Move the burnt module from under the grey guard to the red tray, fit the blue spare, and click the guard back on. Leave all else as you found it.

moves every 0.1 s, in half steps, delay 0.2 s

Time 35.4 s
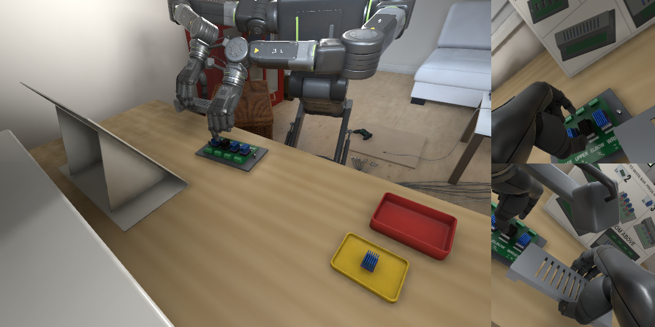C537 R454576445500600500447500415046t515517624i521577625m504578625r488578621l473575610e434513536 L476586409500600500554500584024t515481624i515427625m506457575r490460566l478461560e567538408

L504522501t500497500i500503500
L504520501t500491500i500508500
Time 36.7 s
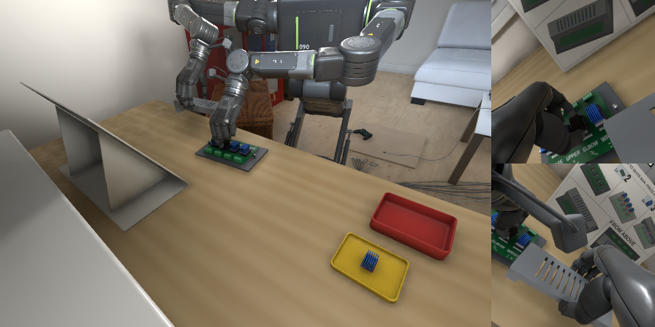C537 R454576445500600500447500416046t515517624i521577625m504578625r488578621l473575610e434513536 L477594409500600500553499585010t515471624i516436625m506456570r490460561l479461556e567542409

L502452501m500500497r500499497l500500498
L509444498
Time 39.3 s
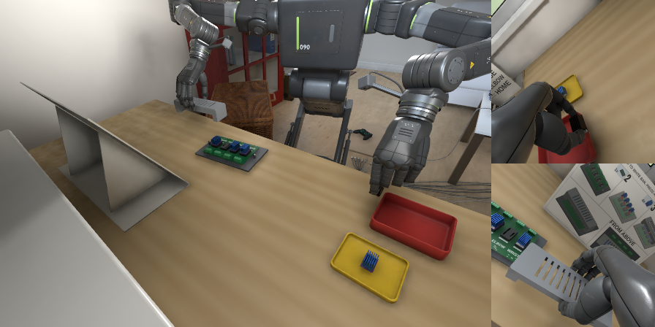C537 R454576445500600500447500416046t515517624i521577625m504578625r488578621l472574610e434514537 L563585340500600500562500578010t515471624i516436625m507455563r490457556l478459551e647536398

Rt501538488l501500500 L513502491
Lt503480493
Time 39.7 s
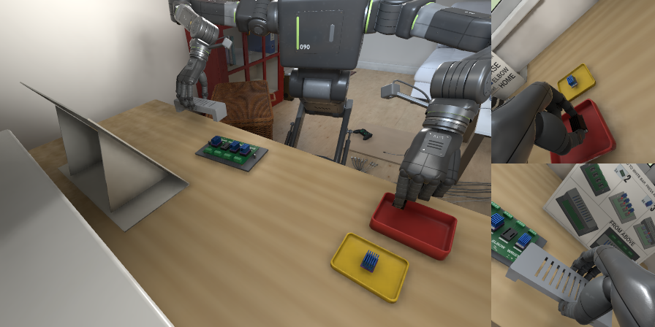C537 R454576445500600500447500416046t515517624i521577625m504578625r488578621l472574610e434514537 L570587335500600500562500579010t515471624i516436625m507455563r490457556l478459551e649537400

hold
hold
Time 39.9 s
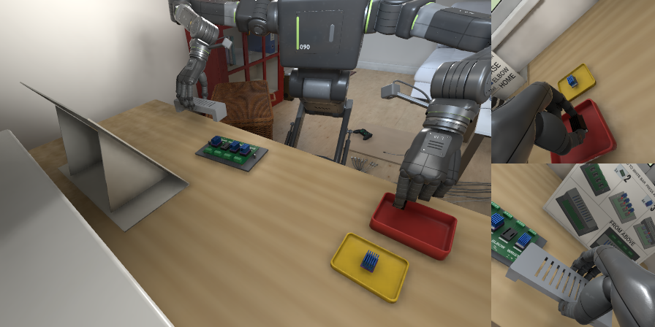C537 R454576445500600500446500416046t515517624i521577625m504578625r488578621l473574610e434514537 L570587335500600500562500579010t516471624i516436625m507455563r490457556l478459551e649537400

L499498502
hold
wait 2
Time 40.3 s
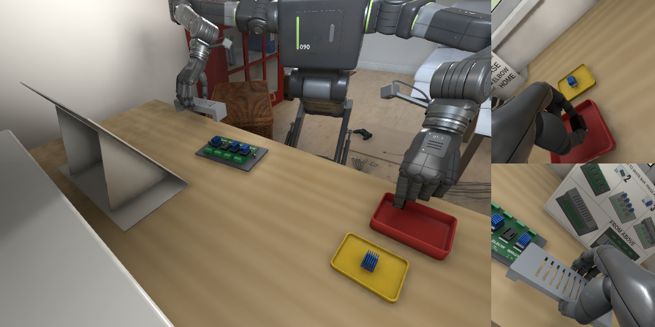C537 R454576445500600500447500416046t515517624i521577625m504578625r488578621l473574610e434514537 L570587335500600500562500579010t516471624i516436625m507455563r490457556l478459551e649537400

L507506496
L516514488
L522524481
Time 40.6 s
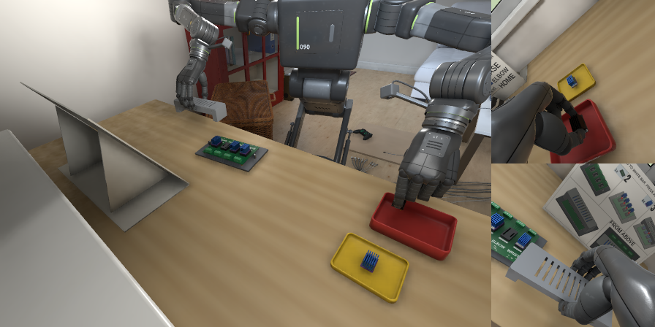C537 R454576445500600500447500416046t515517624i521577625m504578625r488578621l473574610e434514537 L570587335500600500562500579010t516471624i516436625m507455563r490457556l478459551e649537400

L525528478
L522526481
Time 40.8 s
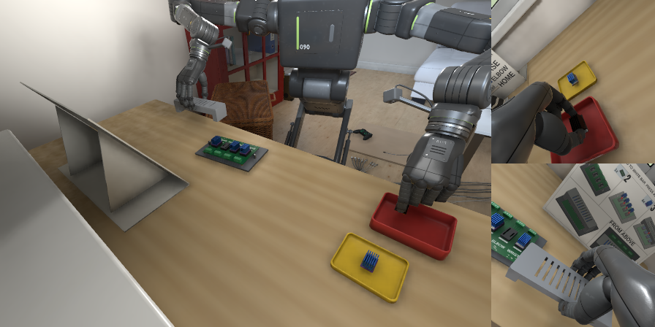C537 R454576445500600500447500416046t515517624i521577625m504578625r488578621l473574610e434514537 L572590333500600500562500579010t516471624i516436625m507455563r490457556l478459551e649537400

L516522488
L510518494
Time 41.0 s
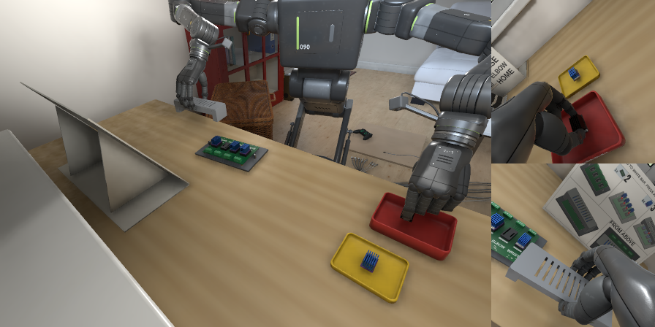C537 R454576445500600500447500416046t515517624i521577625m504578625r488578621l473574610e434514537 L574593330500600500562500579010t516471624i516436625m507455563r490457556l478459551e649539400

L505514497t502485496i502515496
L502510501t500495499i500505499
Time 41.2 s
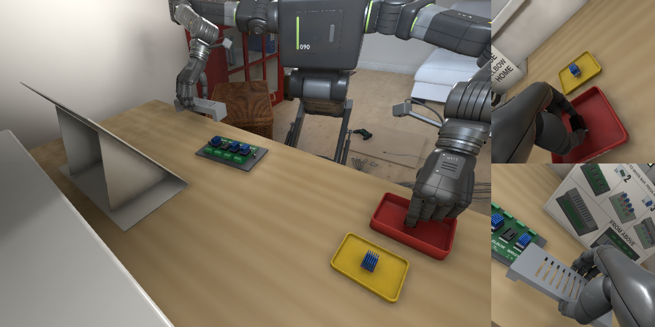C537 R454576445500600500447500416046t515517624i521577625m504578625r488578621l473574610e434514537 L575595329500600500562500579010t516471624i516436625m507455563r490457556l478459551e649540400

Lt500501500i500499500
Lt500501500i500499500
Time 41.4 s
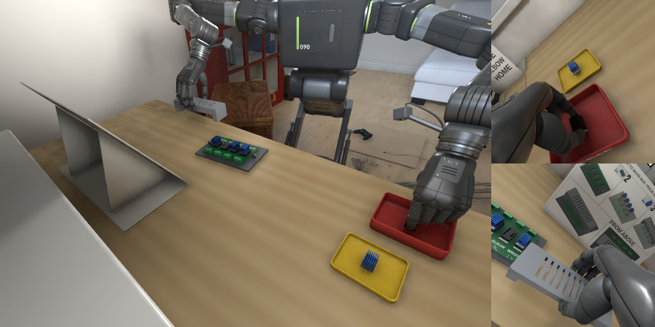C537 R454576445500600500447500416046t515517624i521577625m504578625r488578621l473574610e434514537 L576597329500600500562500579011t516471624i516435625m507455563r490457556l478459551e649540400

Lt500502500i500498500
Lt500502500i500498500
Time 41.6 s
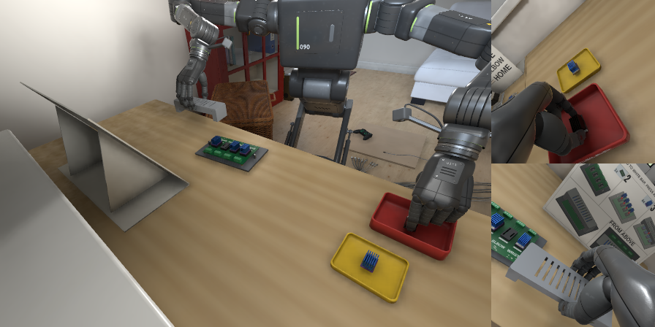C537 R454576445500600500446500416046t515517624i521577625m504578625r488578621l473574610e434514537 L576597329500600500562500579013t516473624i516434625m507455563r490457556l478459551e649541400

Lt500506500i500494500m500500502r500501501l500501501
Lt500506500m500501506r500501502l500501504
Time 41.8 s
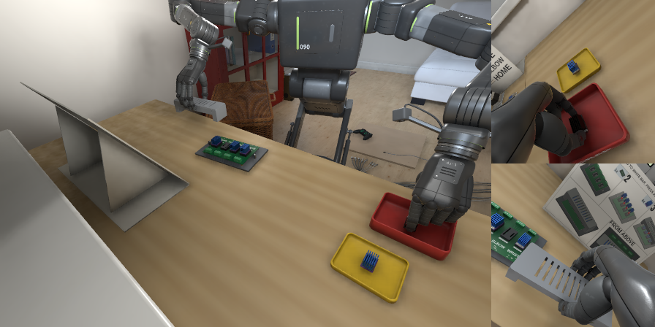C537 R454576445500600500446500416046t515517624i521577625m504578625r488578621l473574610e434514537 L576597329500600500562500579014t516474624i516433625m507455563r490457556l478459551e649541400

Li500495500r500502506l500501503
Lt499502500m500500506r500501504l501501506
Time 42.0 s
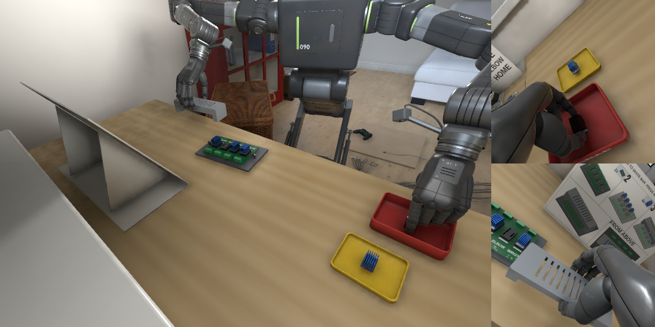C537 R454576445500600500446500416046t515517624i521577625m504578625r488578621l473574610e434514537 L576597329500600500562500579016t516475624i516432625m507455563r490457556l478459551e649541400

L501492502m500500506r501503504
L501478502i499500500r500502504l501501504
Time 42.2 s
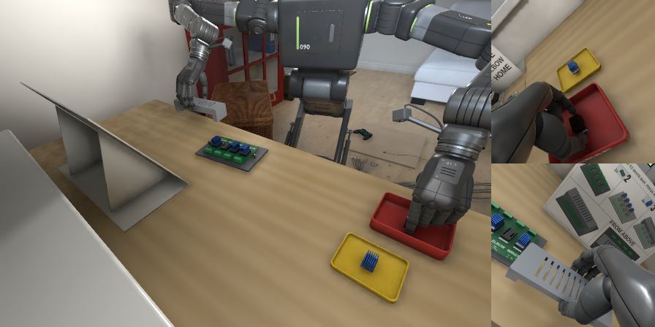C537 R454576445500600500447500416046t515517624i521577625m504578625r488578621l473574610e434514537 L576597329500600500562500579022t516479624i516427625m507456568r490459560l478460554e649541400

L498460499
L491446495r500500502
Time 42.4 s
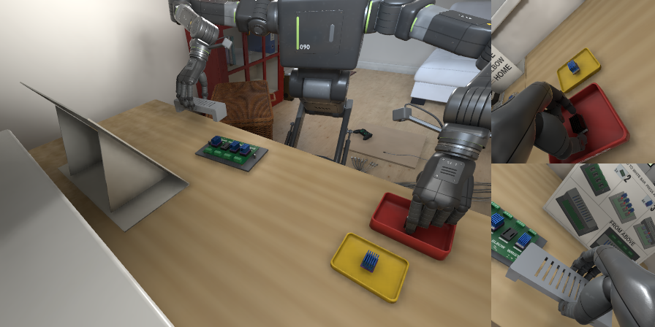C537 R454576445500600500447500416046t515517624i521577625m504578625r488578621l473574610e434514537 L576597329500600500562500579023t515480624i516427625m507456572r490460562l478461558e649541400

L473446484r500499501e471476484
L449460465500502500500r500499501
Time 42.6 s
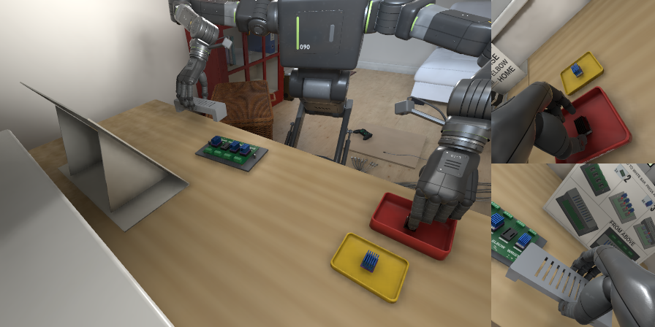C537 R454576445500600500447500416046t515517624i521577625m504578625r488578621l473574610e434514537 L576594329500600500562500579023t515480624i515427625m507456573r490461564l479461559e649539400

L432482452500504500500r500499501
L421496447500504500500
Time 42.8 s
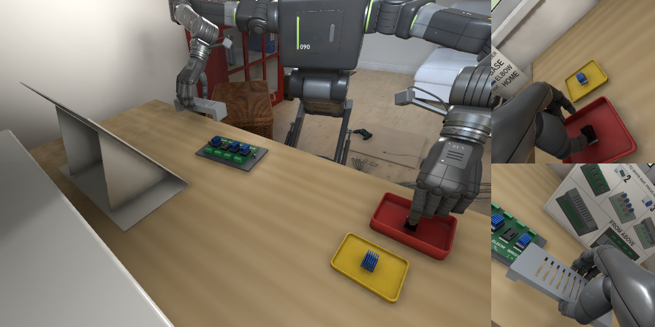C537 R454576445500600500446500416046t515517624i521577625m504578625r488578621l473574610e434514537 L572587326500600500562500578023t515480624i515427625m507456574r490461565l479461559e647537399

L421502447500504500500
L425508450
